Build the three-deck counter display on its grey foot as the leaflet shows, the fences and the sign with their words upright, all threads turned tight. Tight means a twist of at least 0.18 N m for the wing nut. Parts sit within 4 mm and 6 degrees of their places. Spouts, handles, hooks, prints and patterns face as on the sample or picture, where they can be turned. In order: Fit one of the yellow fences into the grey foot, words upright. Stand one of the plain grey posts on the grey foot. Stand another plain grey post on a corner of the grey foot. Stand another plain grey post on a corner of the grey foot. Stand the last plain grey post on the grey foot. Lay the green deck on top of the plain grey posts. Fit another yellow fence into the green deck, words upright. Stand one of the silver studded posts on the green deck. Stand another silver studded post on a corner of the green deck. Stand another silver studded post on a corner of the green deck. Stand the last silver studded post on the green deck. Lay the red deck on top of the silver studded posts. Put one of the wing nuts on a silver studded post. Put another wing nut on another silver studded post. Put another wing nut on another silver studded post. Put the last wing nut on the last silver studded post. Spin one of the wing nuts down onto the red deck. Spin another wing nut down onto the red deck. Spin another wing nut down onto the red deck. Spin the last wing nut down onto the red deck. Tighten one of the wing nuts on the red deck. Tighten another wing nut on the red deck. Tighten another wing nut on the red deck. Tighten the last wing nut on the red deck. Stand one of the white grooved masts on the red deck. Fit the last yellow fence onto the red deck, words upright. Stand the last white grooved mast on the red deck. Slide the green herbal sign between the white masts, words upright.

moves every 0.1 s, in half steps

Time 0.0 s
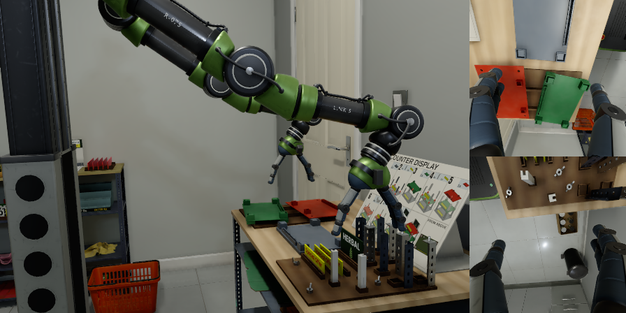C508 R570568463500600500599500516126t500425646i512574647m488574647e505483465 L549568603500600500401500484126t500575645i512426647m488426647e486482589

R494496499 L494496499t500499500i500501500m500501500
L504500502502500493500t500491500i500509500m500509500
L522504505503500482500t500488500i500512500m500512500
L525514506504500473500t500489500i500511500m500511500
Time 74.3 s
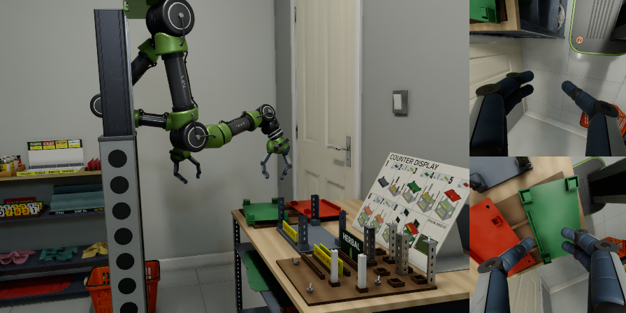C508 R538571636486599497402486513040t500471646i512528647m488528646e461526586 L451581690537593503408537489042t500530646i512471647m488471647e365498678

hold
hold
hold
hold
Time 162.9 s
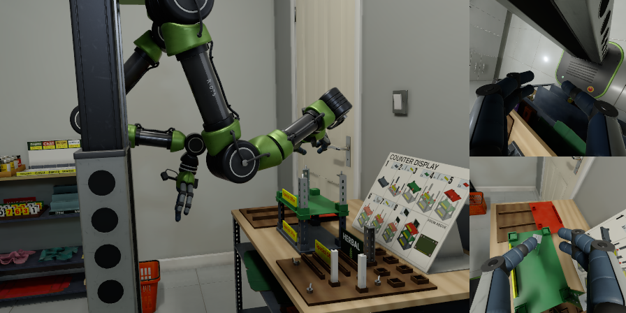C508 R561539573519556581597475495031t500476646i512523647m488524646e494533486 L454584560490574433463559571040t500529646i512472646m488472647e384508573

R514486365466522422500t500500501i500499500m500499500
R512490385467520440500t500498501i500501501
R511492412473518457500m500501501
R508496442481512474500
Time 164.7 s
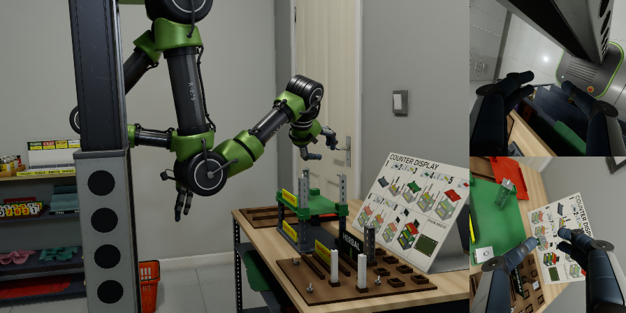C508 R565536546559554560571429494030t500476646i512523647m488523647e478537477 L454584560490574433463559571040t500529646i512472646m488472647e384508573

B500508500
B500516500
R498500504499500498500 B500525500
B500534500
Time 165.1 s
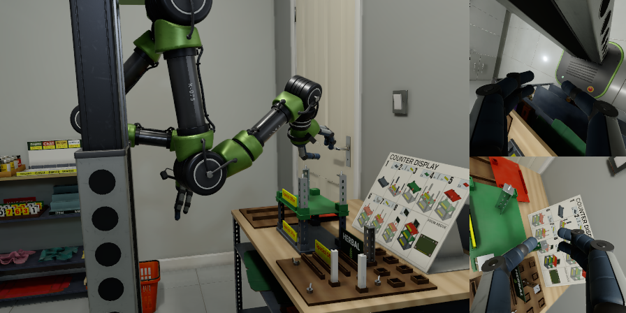C508 R564536550559554561571429494030t500476646i512523647m488523647e477537483 L453584565490574434463559572040t500529646i512472646m488472647e383508579

B500542500
R498498507 B500549500
B500555500
B500559500
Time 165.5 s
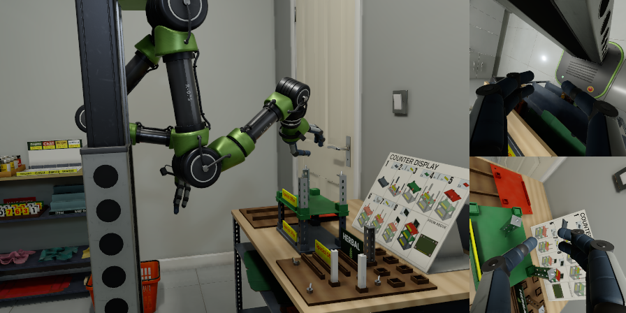C508 R560536571559554560570429495030t500476646i512523647m488523647e473537502 L450584585490574434463559571040t500529646i512472646m488472647e380508598

B500563501
B500566501
B500568500
B500568500
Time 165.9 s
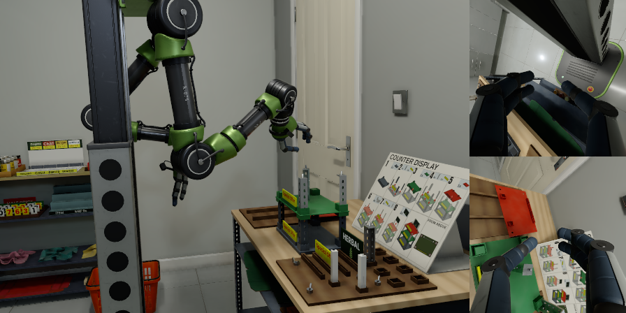C508 R555536598559554560570429495030t500476646i512523647m488523647e469537529 L445584612490574433463559571040t500529646i512472646m488472647e375508625

B500567500
B500566500
B500563500
B500558501
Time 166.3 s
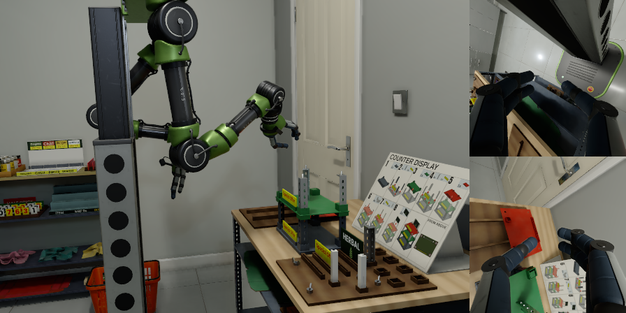C508 R550536625559554560570429495030t500476646i512523647m488523647e464537557 L440584639491574433463560571040t500529646i512472646m488472647e370508652

B500552501
B500547500
B500540500
B500532500
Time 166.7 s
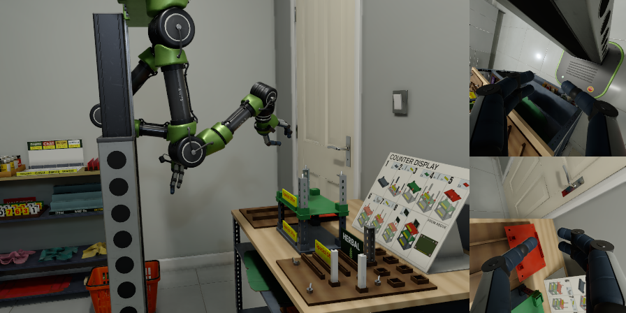C508 R547536646559554560570429495030t500476646i512523647m488523647e460537576 L436584659491574433463560571040t500529646i512472646m488472647e366508672

B500523500
B500515500
hold
hold
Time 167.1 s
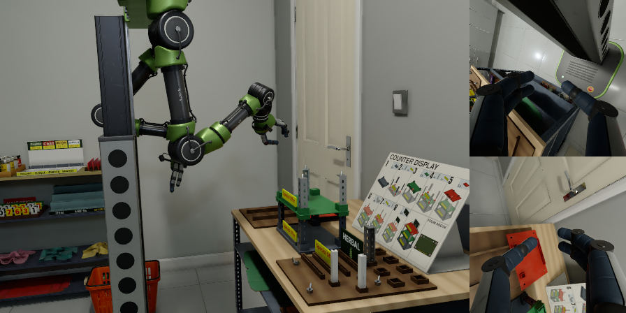C508 R545536653559554560570429495030t500476646i512523647m488523647e459537583 L435584667491574433463560571040t500529646i512472646m488472647e365508679

hold
R504504479490500490500 B500501500
R509508460476500480500
R513516427456498468500
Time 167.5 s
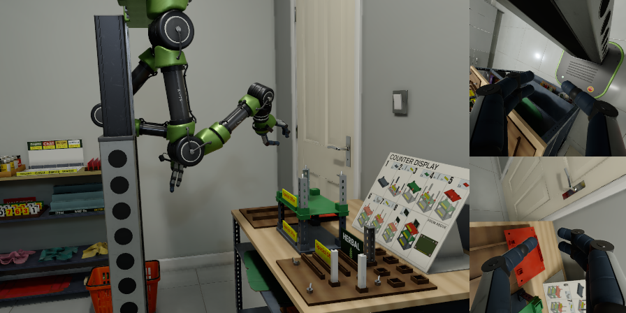C508 R546537649561554558567426498030t500476646i512523647m488523647e458537583 L435584665491574433463559571040t500529646i512472646m488472647e365508679

R519520400439498459500
R524524370421498456500
R526524353410496455500
R528522347399494461500
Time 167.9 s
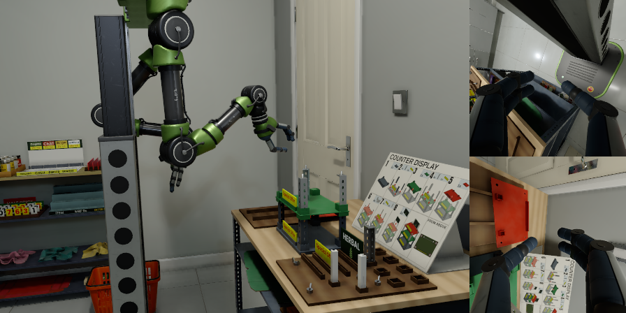C508 R550541630574557537548418532030t500476646i512523647m488523647e452537580 L435584666491574433463559571040t500529646i512472646m488472647e365508679

R525520346392492469500
R524516352389492477500
R521514357386492486500
R517510368391494495500
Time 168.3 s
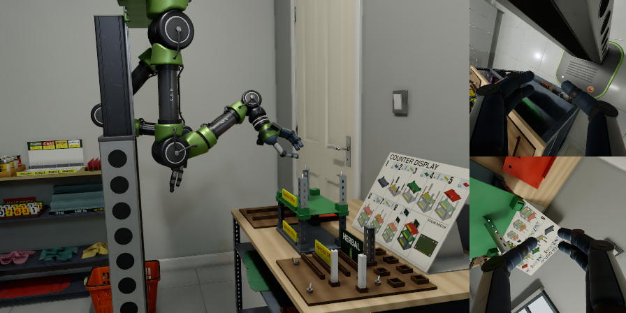C508 R555544604581558505533447578030t500476646i512523647m488523647e446537577 L435584666491574433463559571040t500529646i512472646m488472647e365508679

R514508381399494502500
R510504407420496506500
R507504433441498506500
R504502463465500505500
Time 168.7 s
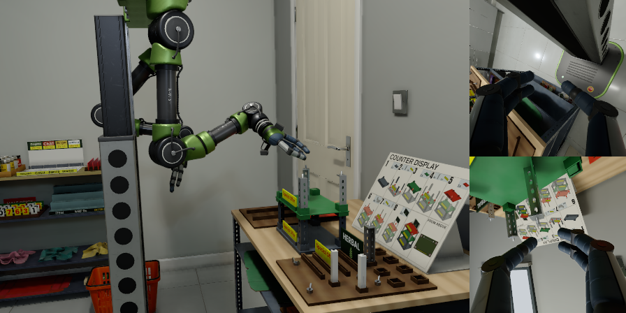C508 R556545586580556479531492595030t500476646i512523647m488523647e444537576 L435584666491574433463559571040t500529646i512472646m488472647e365508679

hold
hold
hold
R498510501497496497500
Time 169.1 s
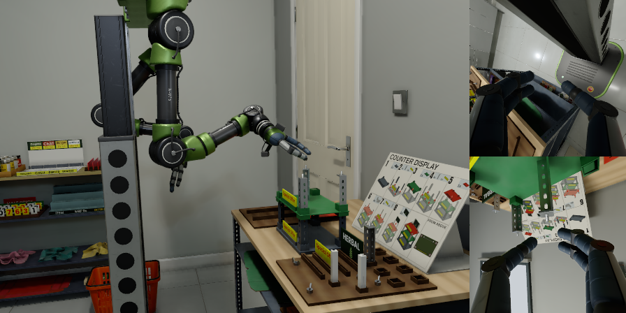C508 R557545584580555474531499595030t500476646i512523647m488523647e444537576 L435584666491574433463559571040t500529646i512472646m488472647e365508679

R497522503495490497500
R497540503
R498552501
R498558501
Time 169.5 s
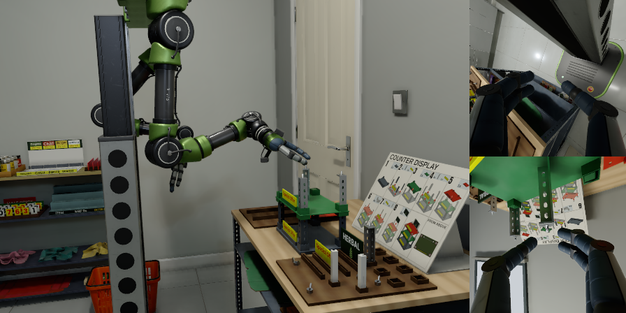C508 R556550584581553476527501596030t500476646i512523647m488523647e441536574 L435584666491574433463559571040t500529646i512472646m488472647e365508679

R500556500t500505500i500495500m500496500
R500550500t500506500i500494500m500495500
R500544500t500506500m500495500
R499536498t500506500i500494500m500495500
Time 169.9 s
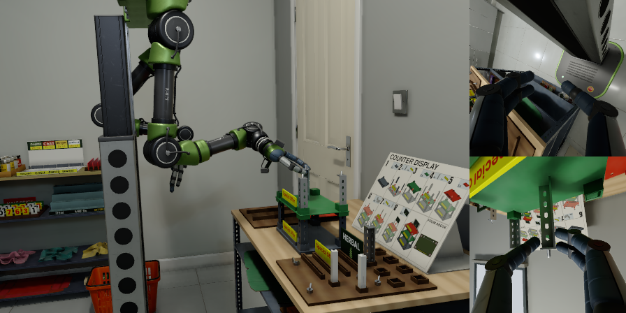C508 R557559584581553476527501596021t500481646i512518647m488519647e440536574 L435584666491574433463559571040t500529646i512472646m488472647e365508679

R500528500t500506500i500494500m500495500
R501518504t500506500i500494500m500495500
R503508507t500506500i500494500m500495500
R505502509t500506500i500494500m500495500
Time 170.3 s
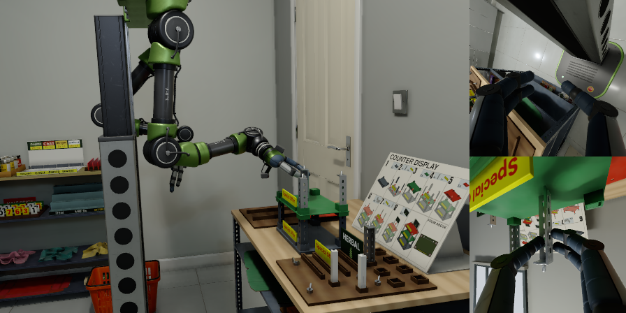C508 R557563585581553476527501596009t500487646i512512647m488514647e440536574 L435584666491574433463559571040t500529646i512472646m488472647e365508679

R505500509t500501500i500494500m500499500
R503500507t500505497i500497498m500496498
R503500507t500509496i500494497m500492497
Rt500510496i500494497
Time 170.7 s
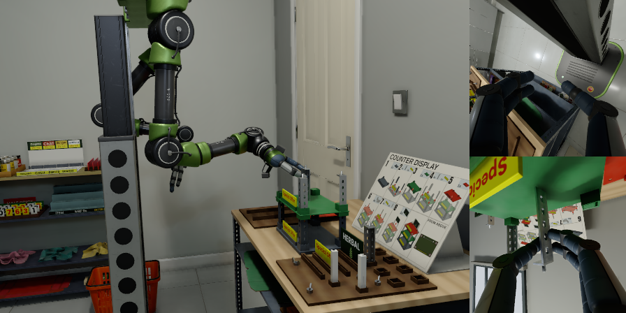C508 R557563586581553476527501596003t500490645i512508646m488511646e442536574 L435584666491574433463559571040t500529646i512472646m488472647e365508679

Ri500493498m500493498
Rt500508497i500492497m500493498
Rt500509496i500491496m500492497
Ri500491496
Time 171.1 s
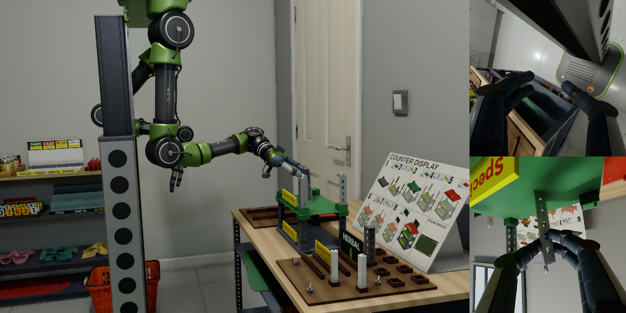C508 R558563586581553476527501596000t500492645i512508646m488510646e442536574 L435584666491574433463559571040t500529646i512472646m488472647e365508679

hold
Rt500511495i500490495m500491496
hold
R499488498
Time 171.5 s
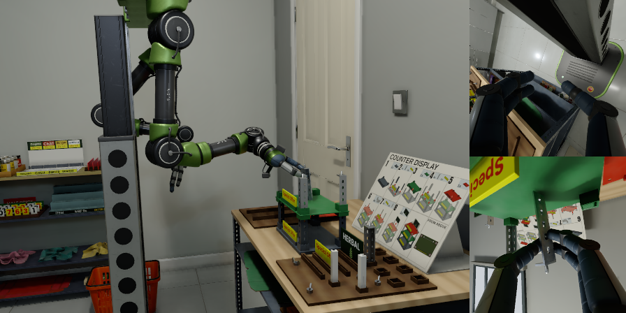C508 R558563586581553477527501596000t500492645i512508646m488509646e442536574 L435584666491574433463559571040t500529646i512472646m488472647e365508679

R497470500
R500446503500496500500
R504424512500492500500
R518416535501476502500
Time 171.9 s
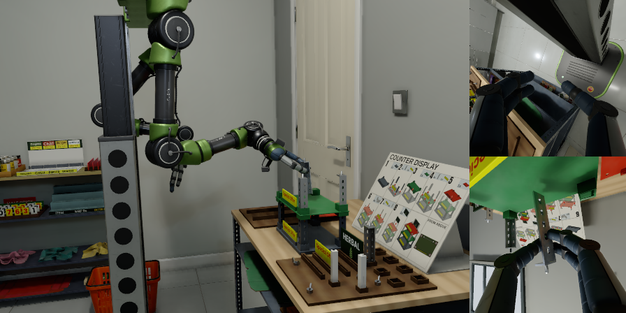C508 R558556587582553478525501597000t500492645i512508646m488509646e442536574 L435584666491574433463559571040t500529646i512472646m488472647e365508679

R537420568501452502500
R547450590501436502500
R548496592500434500500
R537534571500450500500
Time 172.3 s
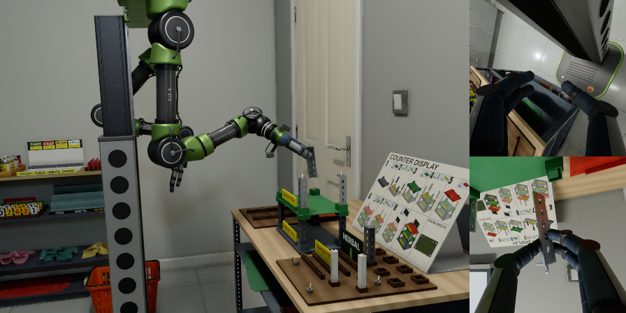C508 R565547600584555504495501600000t500492644i512508646m488509646e444537575 L435584666491574433463559571040t500529646i512472646m488472647e365508679

R520554541500470500500
R507548518
R501530504
hold
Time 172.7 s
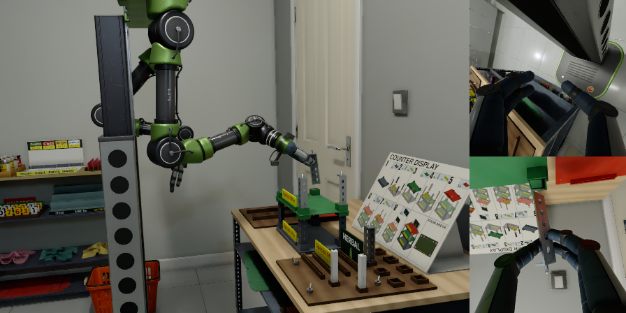C508 R567554606582555514482501598000t500492644i512508646m488509646e443537575 L435584666491574433463559571040t500529646i512472646m488472647e365508679

hold
hold
hold
Rt500510496i500490496m500490496 B495507500
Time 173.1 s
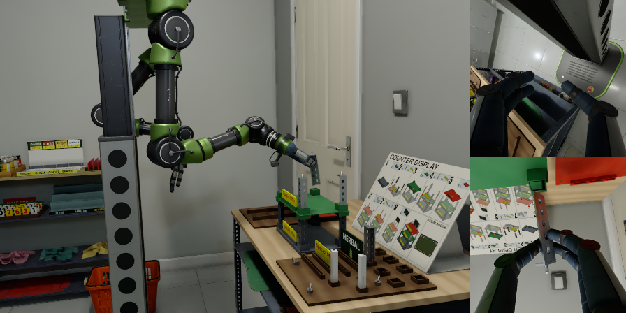C508 R567555606582555515482501598000t500492644i512508646m488509646e443536575 L435584666491574433463559571040t500529646i512472646m488472647e365508679

B486518500
B476531500
R488492510 B469540500
B465546500
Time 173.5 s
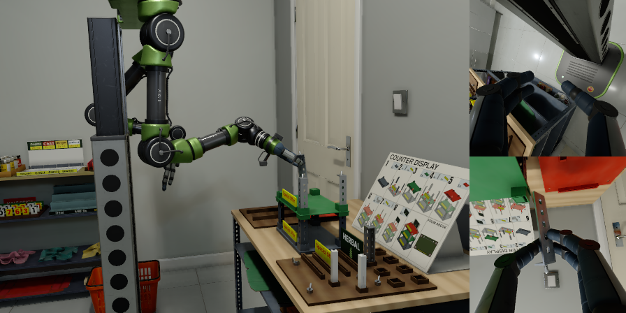C508 R555555617582555515482501598000t500492645i512508646m488509646e432536584 L423584677491574434463559571040t500529646i512472646m488472647e354508687

B465545500
B470540501
B478530501
B487517500
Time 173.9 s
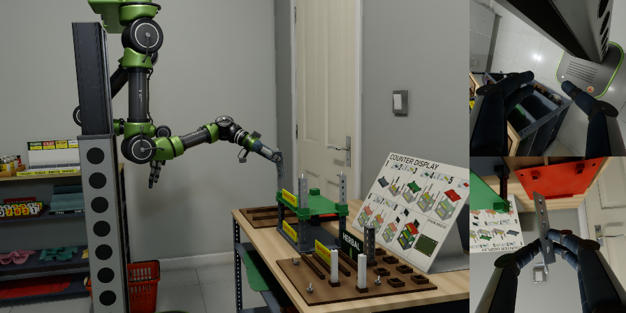C508 R539554631583554514482501598000t500492645i512508646m488509646e417536599 L407584692491574433463560571040t500529646i512472646m488472647e339508703

hold
hold
hold
hold
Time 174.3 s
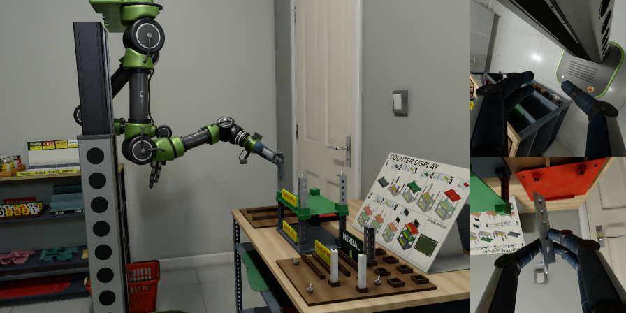C508 R541555629582555515482500598000t500492645i512508646m488509646e415536600 L408584690490574434463559571040t500529646i512472646m488472647e337508704

hold
hold
hold
hold
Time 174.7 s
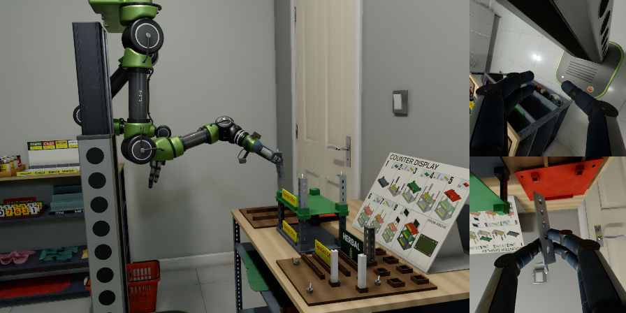C508 R540555631583555515482501598000t500492645i512508646m488509646e415536600 L407584691491574433463560571040t500529646i512472646m488472647e337508703

hold
Rt500509496m500489495
hold
hold
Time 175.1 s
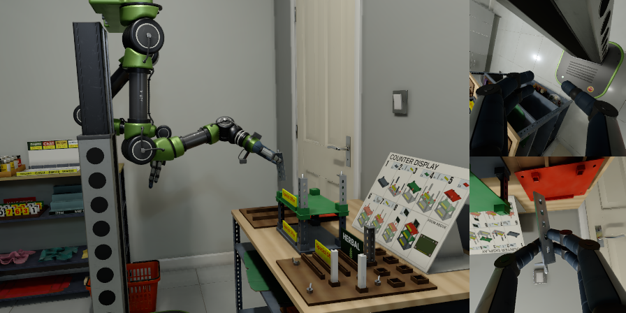C508 R540555630582555515482501598000t500492645i512508646m488509646e415536600 L408584690491574433463559571040t500529646i512472646m488472647e337508703

R512494490507512505500
R531488478512526508500
R562478455517548512500
R586468438517564515500
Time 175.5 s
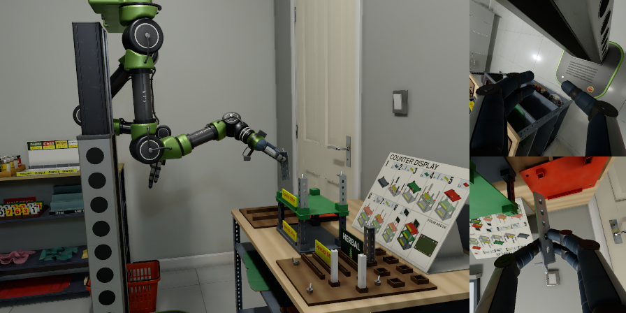C508 R546553625582558504499494600000t500492645i512507646m488509646e422537603 L407584691491574433463559571040t500529646i512472646m488472647e337508703

R607458422513576510500
R614458416508578507500
R606480417503574503500
R589506426500564503500
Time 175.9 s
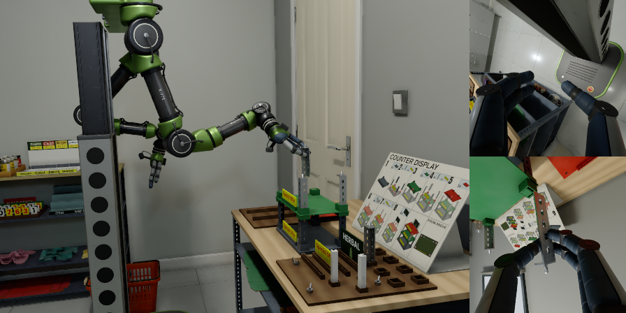C508 R565548611574561473542489590000t500492645i512507646m488509646e449533613 L408584691491574433463559571040t500529646i512472646m488472647e337508703

R557532449498542501500
R527542473
R505534491
hold
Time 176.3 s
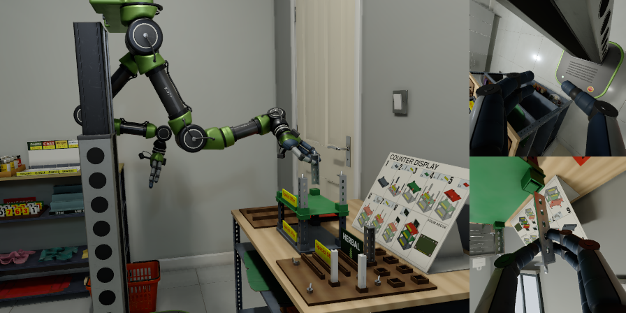C508 R570554606569561462554490584000t500492645i512507646m488509646e459530616 L408584691491574433463559571040t500529646i512472646m488472647e337508703

hold
R498500501
hold
hold
